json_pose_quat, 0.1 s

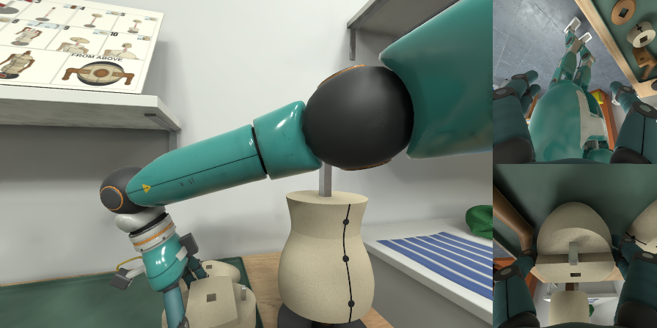R 474 1 853, 0 -40 -92, 100 0 0, 101, tips 0 -60 146, 12 58 147, -12 59 147. L 270 272 987, -35 -31 -88, 68 -73 -2, 109, tips 0 63 145, 12 -63 147, -12 -62 147. Base. Head -12 2. Camera 197 -19 1115, 98 -21 -3, -21 -98 0
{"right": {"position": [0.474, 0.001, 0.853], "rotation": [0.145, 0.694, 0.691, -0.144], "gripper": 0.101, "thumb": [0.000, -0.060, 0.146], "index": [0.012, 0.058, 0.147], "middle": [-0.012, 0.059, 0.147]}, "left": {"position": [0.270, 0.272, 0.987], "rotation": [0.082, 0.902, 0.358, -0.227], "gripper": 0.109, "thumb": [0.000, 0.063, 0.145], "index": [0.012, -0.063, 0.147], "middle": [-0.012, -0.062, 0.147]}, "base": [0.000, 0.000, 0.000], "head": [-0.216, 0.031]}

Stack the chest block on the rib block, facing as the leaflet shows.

{"right": {"position": [0.473, 0.002, 0.864], "rotation": [0.146, 0.694, 0.690, -0.143], "gripper": 0.087, "thumb": [0.000, -0.022, 0.143], "index": [0.012, 0.027, 0.146], "middle": [-0.012, 0.028, 0.146]}, "left": {"position": [0.270, 0.272, 0.988]}}
